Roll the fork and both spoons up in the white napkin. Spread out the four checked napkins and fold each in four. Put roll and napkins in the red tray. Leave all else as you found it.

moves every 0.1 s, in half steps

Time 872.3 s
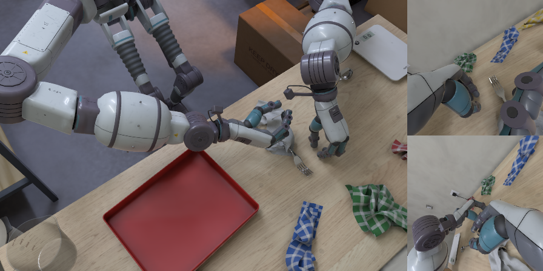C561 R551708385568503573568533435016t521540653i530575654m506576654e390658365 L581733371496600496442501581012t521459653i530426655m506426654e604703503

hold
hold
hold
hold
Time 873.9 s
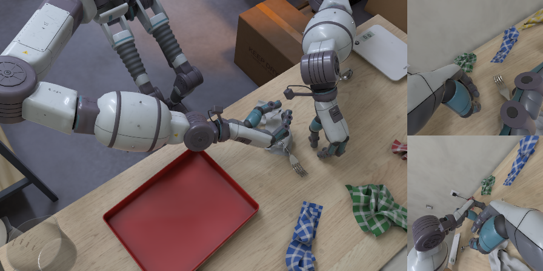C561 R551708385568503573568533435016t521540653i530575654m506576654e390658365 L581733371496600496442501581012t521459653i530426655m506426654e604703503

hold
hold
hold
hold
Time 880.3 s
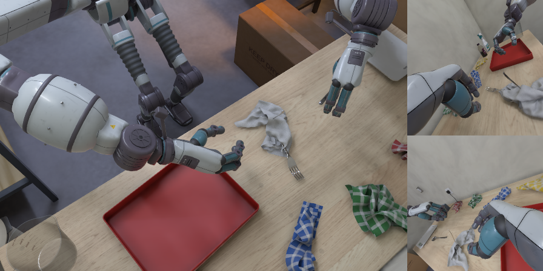C561 R513702359556545569571515432040t521528653i530588654m506588654e364636379 L583701387492596474534527590012t521459653i530426655m506426654e611698527

L500500500500502502500
hold
hold
hold
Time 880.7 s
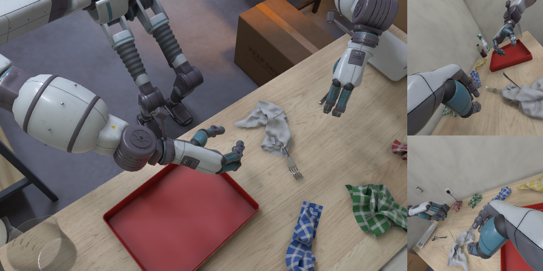C561 R513702359556545569571516432040t521528653i530588654m506588654e364635379 L583701387491596474534527590012t521459653i530426655m506426654e611699527

hold
R498500498
hold
hold
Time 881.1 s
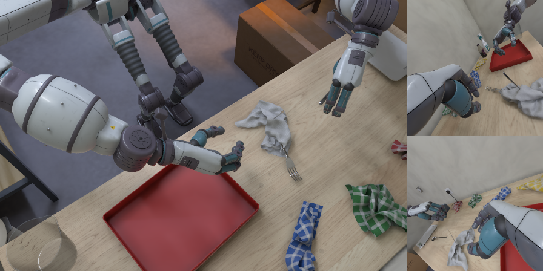C561 R513702359556545569571516432040t521528653i530588654m506588654e364635379 L583701387491596474534527590012t521459653i530426655m506426654e611699527

hold
hold
Lt501499500i500499500
Lt521494500i501487502m499491503
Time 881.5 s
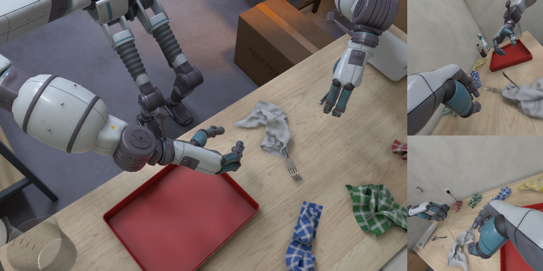C561 R513702359556545569571516432040t521528653i530588654m506588654e364635379 L583701387491596474534527590012t522458653i530425655m506426654e611699527

Lt549472488i503445497m499462507
Lt559451469i505420482m499422497
Lt539437452i506420464m501410479
Lt506440448i504454471m501429467
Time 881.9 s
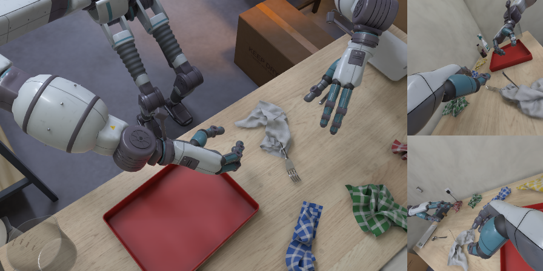C561 R513702359556545569571516432040t521528653i530588654m506588654e364635379 L583701387491596474534527590045t589401615i536335632m506335647e611699527

Lt487460467i502480483
Lt486481485i501493492m500486486
Lt491494498m500494494
Lt496499501
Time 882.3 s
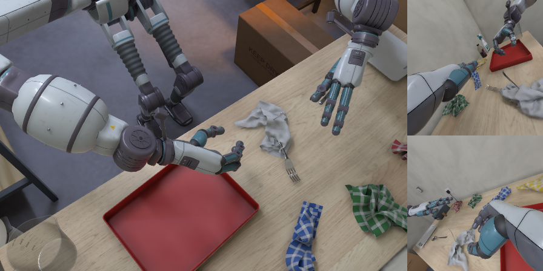C561 R513702359556545569571516432040t521528653i530588654m506588654e364635379 L583701387491596474534527590035t574372592i537324620m506311626e611699527

Lt500501501
Lt501501500
Lt499499499
hold
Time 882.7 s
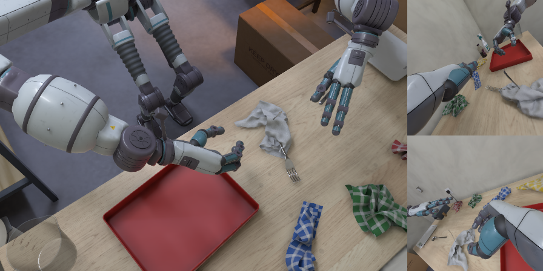C561 R513702359556545569571516432040t521528653i530588654m506588654e364635379 L583701387491596474534527590036t574373592i537323619m506310626e611699527

hold
Lt499500500
hold
hold
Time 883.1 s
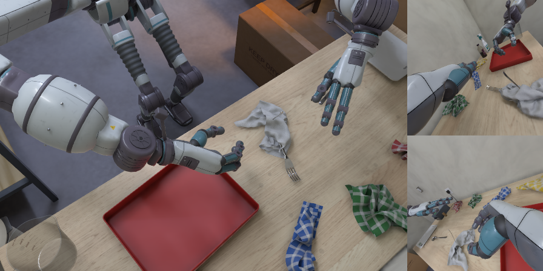C561 R513702359556545569571516432040t521528653i530588654m506588654e364635379 L583701387491596474534527590035t572372591i537323619m506310626e611699527

hold
hold
hold
R502498500
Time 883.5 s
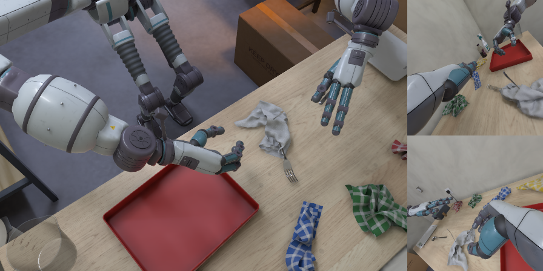C561 R513702359556545569571516432040t521528653i530588654m506588654e364635379 L583701387491596474534527590035t572372591i537323619m506310626e611699527

R506494499498500496500
R514488497495502493500
R523482494491504491500e504504496
R531470493487506487500e509504495
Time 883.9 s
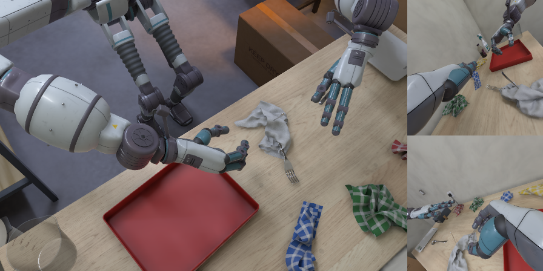C561 R516699358560545566571508430040t521528653i530588654m506588654e365636378 L583701387491596474534527590035t572372591i537323619m506310626e611699527

R537464489485506485500 L500500500
R540460486483508484500
R542456482482512482500e505520490
R544448480480514482500e505520490
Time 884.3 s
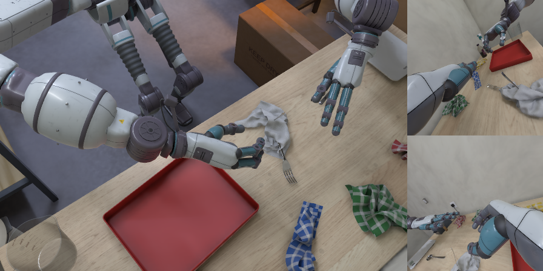C561 R525690354569546556566491426040t521528653i530588654m506588654e366639377 L583701386491596474534527590035t572372591i537323619m506310626e611699527

R544444476478516482500e505526488
R541442474475520484500e503530488
R537444469475522488500
R531446469477524492500e505536486
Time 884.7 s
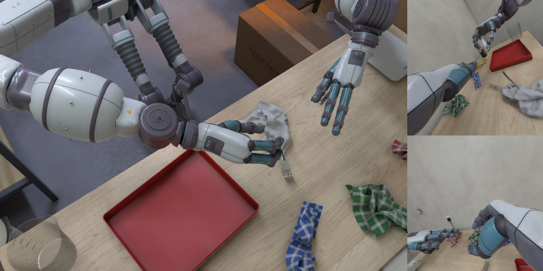C561 R534677347580548537554471421040t521528653i530588654m506588654e368643375 L583701387491596474534527590035t572372591i537323619m506310626e611699527

R523450466476526496500e503540486
R513458465478526502500e503544486
R505462464479524506500e499544488
R493474465483522512500e501546488
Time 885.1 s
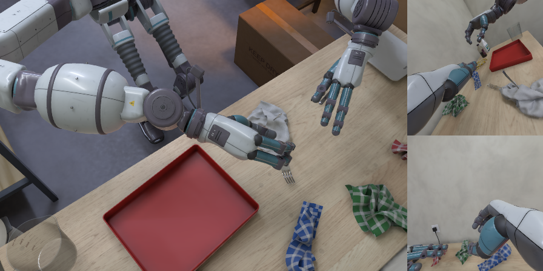C561 R537669339583554515541460418040t521528653i530588654m506588654e369650372 L583701387491596474534527590035t572372591i537323619m506310626e611699527

R483486464484522519500e497546490
R472500461488520523500e497542492
R462512460489516527500e493546493
R449520461491512531500e492544495
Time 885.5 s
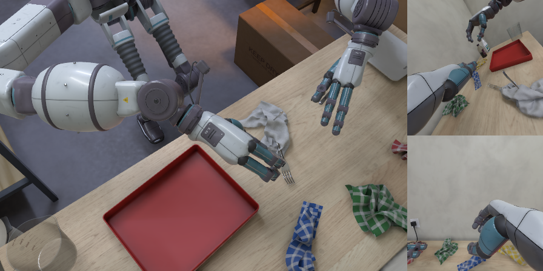C561 R529671330572569500537460416040t521528653i530588654m506588654e368659370 L583701387491596474534527590035t572372591i537323619m506310626e611698527

R441530464495508536500e486546497
R435532470496504538500e486542499 Le500498500
R430536477500498538500e486542501
R427536485503494536500e484540502
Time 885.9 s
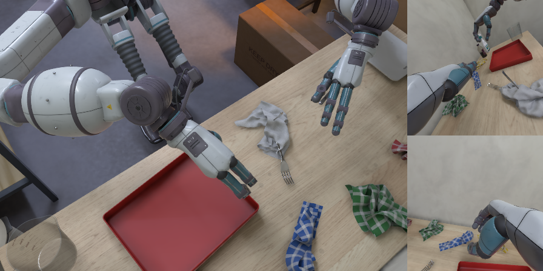C561 R514678324552586498546470416040t521528653i530588654m506588654e365668370 L583701387491596474534527590035t572372591i537323619m506310626e611699527

R427534491503490534500e482534504
R428530499503488532500e485528505
R431526504505486531500e485528505
R437520508505484529500e492524503
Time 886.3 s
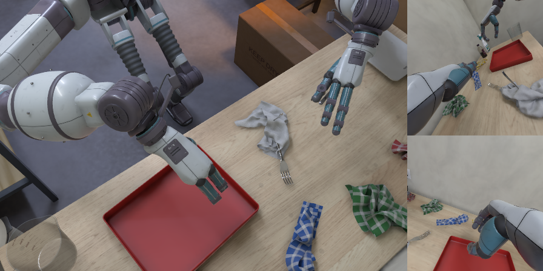C561 R498685325531595504558484420040t521528653i530588654m506588654e361675371 L583700387491596474534527590035t572372591i537323619m506310626e611698527

R441522510506484525500e492522503
R449516509506484521500e492518503
R455512510504484516500e492516503
R463506509505486515500e496512502
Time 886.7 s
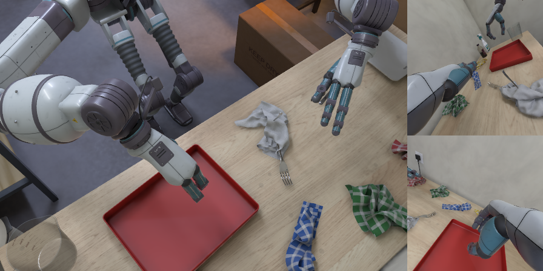C561 R487688327517598510568495427040t521528653i530588654m506588654e358680372 L583701386491596474534527590035t572372591i537323619m506310626e611699527

R471504507503490510500e498508502
R482504504503492506500e500506500
R492504503502496504500
hold
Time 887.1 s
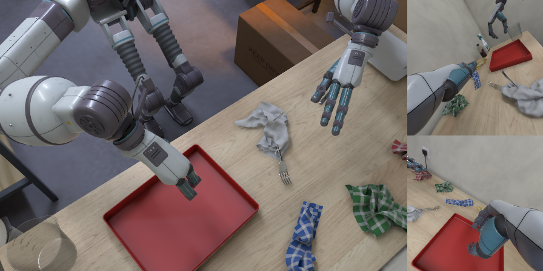C561 R483689328513598512572500430040t521528653i530588654m506588654e357681373 L583701387491596474534527590035t572372591i537323619m506310626e611699527

hold
R500500500
hold
hold
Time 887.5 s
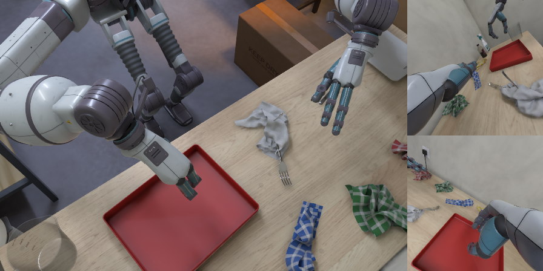C561 R483689328512598512572500430040t521528653i530588654m506588654e357681373 L583700387491596474534527590035t572372591i537323619m506310626e611699527

hold
R500500500 L484504498498508502500
L466508499496516504500
L450512497493522505500
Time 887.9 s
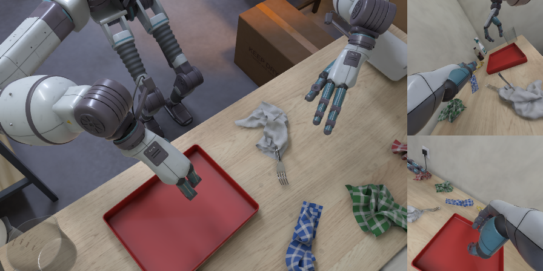C561 R483689328512598512572500430040t521528653i530588654m506588654e357681373 L580701386489596473539529587035t572372591i537323619m506310626e611700526

L442514497493528507500e491524485
L436516494491532507500e490528479
L436516494491534507500
L438522492491534507500
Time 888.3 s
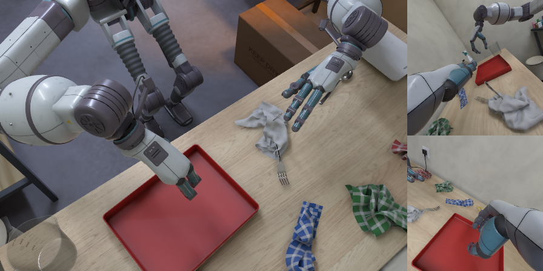C561 R483689328512598512572500430040t521528653i530588654m506588654e357681373 L565705385477593471558537573035t572372591i537323619m506310626e609706522

L443520489491532505500
L445524487492532503500
L447526487492534503500
L449528485492534501500
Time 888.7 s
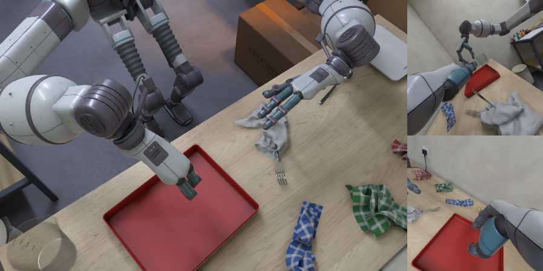C561 R483689328512599512572500430040t521528653i530588654m506588654e357681373 L553709383467590471572543554035t572372591i537323619m506310626e605714514

L451530483492534501500e477526450
L453532484492534501500e476522452
L457530486492530499500
L467524489494524499500
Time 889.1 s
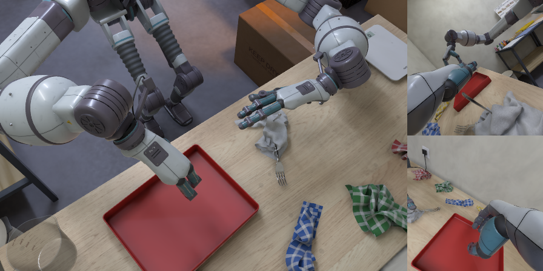C561 R483689328512599512572500430040t521528653i530588654m506588654e357681373 L543716380461588473582546533035t572372591i537323619m506310626e600720504

L477518492496518500500
L486510495498510500500
hold
hold
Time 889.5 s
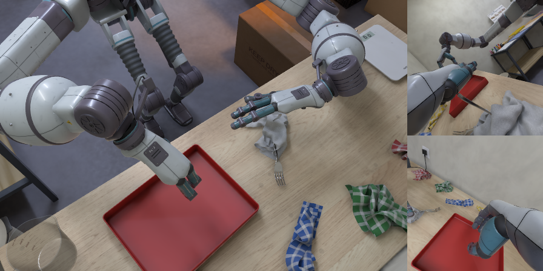C561 R483689328512598512572500430040t521528653i530588654m506588654e357681373 L541717379460588475584547527035t572372591i537323619m506310626e597722500

hold
hold
hold
hold
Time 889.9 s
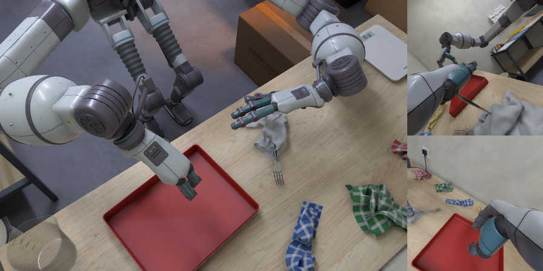C561 R483689328512598512572500430040t521528653i530588654m506588654e357681373 L541717379460588475584547527035t572372591i537323619m506310626e597722500

hold
L498508500
L496516500
L496520500
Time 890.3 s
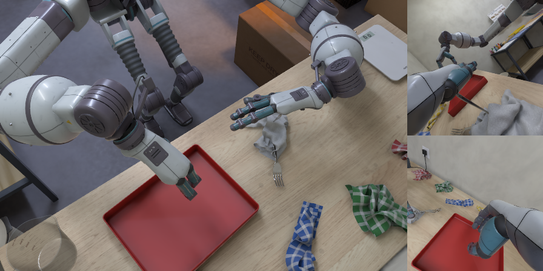C561 R483689328512598512572500430040t521528653i530588654m506588654e357681373 L540719379460588475584547527035t572372591i537323619m506310626e597723500

L496516498
L498510498
hold
hold
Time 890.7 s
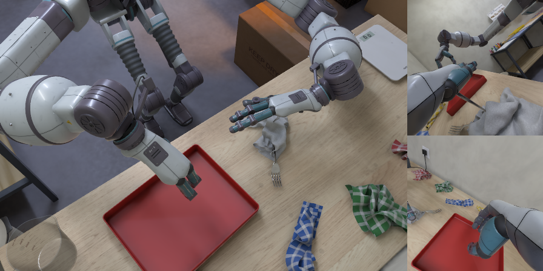C561 R483689328512598512572500430040t521528653i530588654m506588654e357681373 L540721379460588475584547527035t572372591i537323619m506310626e597724500

L500500502
hold
hold
L500502500
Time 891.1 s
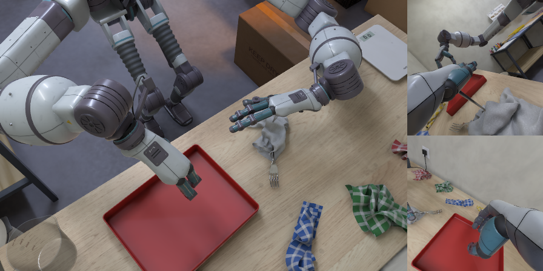C561 R483689328512598512572500430040t521528653i530588654m506588654e357681373 L540721379460588475584547527035t572372591i537323619m506310626e597724500

L500506500
L500510500
L500512500
L500512500
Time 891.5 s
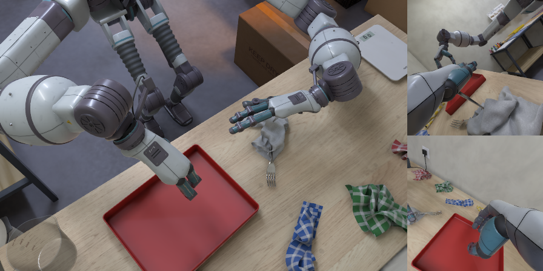C561 R483689328512598512572500430040t521528653i530588654m506588654e357681373 L540723379460588475584547527035t572372591i537323619m506310626e596725500

L500512500
L500512500
L500512498
L500510498
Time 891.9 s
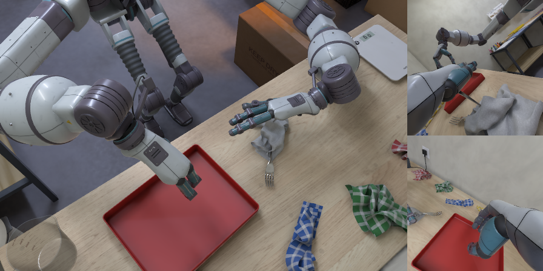C561 R483689328512598512572500430040t521528653i530588654m506588654e357681373 L540726379460588475584547527035t572372591i537323619m506310626e596726501

L500512500
L500512500
L500510500
L500512500
